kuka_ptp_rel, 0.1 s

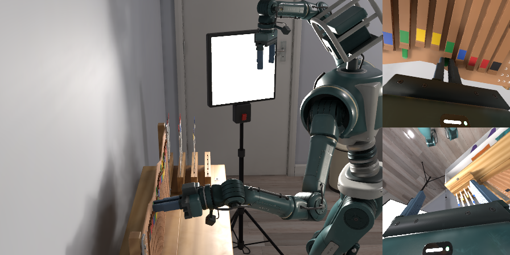R joints 145 12 -103 83 -37 97 -112, 352 -6 427, 0 0 -100, 0 100 0, 110. L joints -7 40 64 86 65 -46 -35, 361 771 195, 87 47 -17, -47 88 0, 11. Torso joints 432. Base. Camera -302 1728 849, 47 -81 -35, -87 -49 -3

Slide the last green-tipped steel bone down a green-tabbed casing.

R: PTP_REL {A1 0.07, A2 0.11, A3 0.03, A4 0.16, A5 0.03, A6 -0.03, A7 0.06}
L: PTP_REL {A1 -0.99, A2 -0.79, A3 1.16, A4 1.71, A5 0.07, A6 -0.67, A7 0.39}
L: GRIP(20.7)
